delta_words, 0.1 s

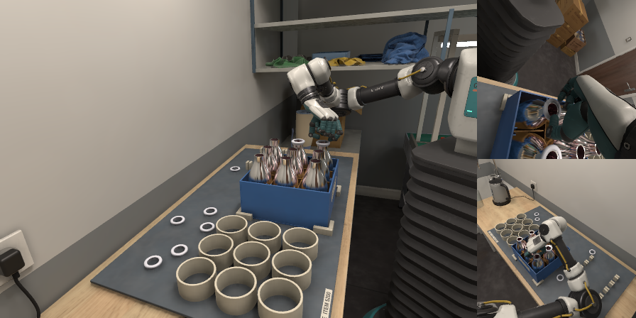R 260 296 891, -11 99 -10, 70 0 -72, 17, tips 17 25 106, 17 70 107, 6 44 74, -10 40 65, -21 39 59. Base. Camera 1409, -2 36 93, 100 5 0

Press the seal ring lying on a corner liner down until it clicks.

R down 1 close 2t501501500i500496500m500500500r499500500l500500501 B500500500
